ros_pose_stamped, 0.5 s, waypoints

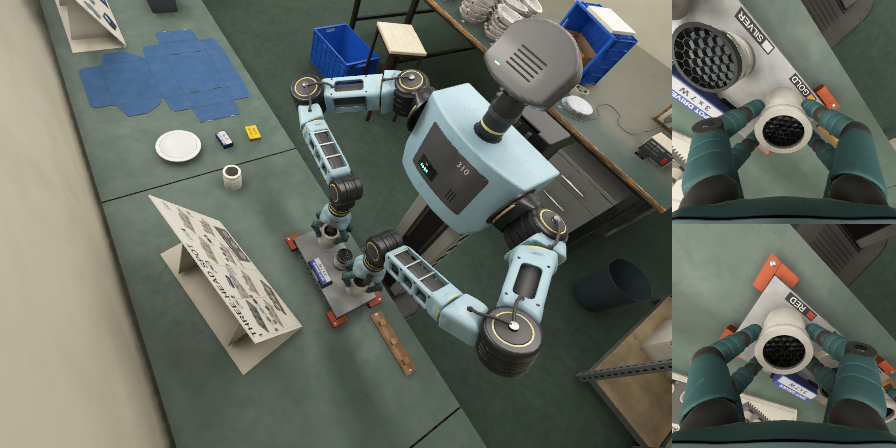R 340 -87 86, 0 0 -100, -63 78 0, 43, tips 18 -30 130, 19 29 131, -19 27 131, -19 -27 131. L 338 86 86, 0 0 -100, -73 68 0, 36, tips 20 25 130, 19 -28 131, -19 -30 131, -19 30 131. Base. Camera 720 264 944, -40 -36 -84, -85 50 19
right_pose: {position: {x: 0.3400, y: -0.0870, z: 0.0859}, orientation: {x: -0.335, y: 0.942, z: 0.001, w: 0.002}}
right_gripper: {position: 0.0430}
right_thumb: {thumb_x: 0.0185, thumb_y: -0.0298, thumb_z: 0.1305}
right_index: {index_x: 0.0186, index_y: 0.0294, index_z: 0.1309}
right_middle: {middle_x: -0.0186, middle_y: 0.0271, middle_z: 0.1306}
right_ring: {ring_x: -0.0186, ring_y: -0.0268, ring_z: 0.1307}
left_pose: {position: {x: 0.3379, y: 0.0864, z: 0.0859}, orientation: {x: -0.397, y: 0.918, z: 0.000, w: 0.001}}
left_gripper: {position: 0.0362}
left_thumb: {thumb_x: 0.0198, thumb_y: 0.0249, thumb_z: 0.1301}
left_index: {index_x: 0.0186, index_y: -0.0276, index_z: 0.1305}
left_middle: {middle_x: -0.0186, middle_y: -0.0301, middle_z: 0.1308}
left_ring: {ring_x: -0.0186, ring_y: 0.0295, ring_z: 0.1311}
base: {forward: 0.0000, left: 0.0000, turn_left: 0.000}

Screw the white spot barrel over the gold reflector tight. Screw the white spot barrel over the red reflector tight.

right_pose: {position: {x: 0.3390, y: -0.0881, z: 0.0855}, orientation: {x: -0.091, y: 0.996, z: 0.000, w: 0.001}}
right_gripper: {position: 0.0262}
right_thumb: {thumb_x: 0.0182, thumb_y: -0.0193, thumb_z: 0.1281}
right_index: {index_x: 0.0186, index_y: 0.0130, index_z: 0.1270}
right_middle: {middle_x: -0.0186, middle_y: 0.0133, middle_z: 0.1276}
right_ring: {ring_x: -0.0186, ring_y: -0.0127, ring_z: 0.1268}
left_pose: {position: {x: 0.3384, y: 0.0861, z: 0.0868}, orientation: {x: -0.391, y: 0.920, z: 0.001, w: 0.000}}
left_gripper: {position: 0.0216}
left_thumb: {thumb_x: 0.0189, thumb_y: 0.0178, thumb_z: 0.1286}
left_index: {index_x: 0.0186, index_y: -0.0149, index_z: 0.1271}
left_middle: {middle_x: -0.0186, middle_y: -0.0137, middle_z: 0.1272}
left_ring: {ring_x: -0.0186, ring_y: 0.0107, ring_z: 0.1260}
base: {forward: -0.0001, left: -0.0003, turn_left: 0.000}
